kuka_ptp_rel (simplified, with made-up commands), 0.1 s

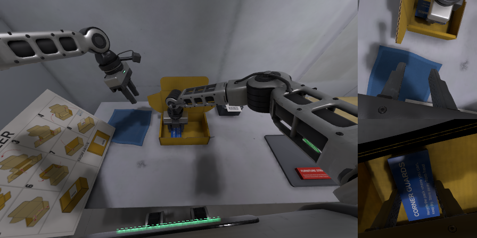R joints 77 9 -110 69 -95 65 -112, 472 -25 25, 0 0 -100, -8 -100 0, 53. L joints 99 36 -105 82 110 -72 -52, 513 140 225, -1 -26 -97, -100 7 -1, 38. Torso joints 444. Base. Head -5 50. Camera 116 -7 544, 63 -6 -77, -9 -100 0

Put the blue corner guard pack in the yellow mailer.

R: PTP_REL {A1 -0.04, A2 0.09, A3 0.05, A4 0.02, A5 0.01, A6 -0.12, A7 -0.10}
R: GRIP(43.3)
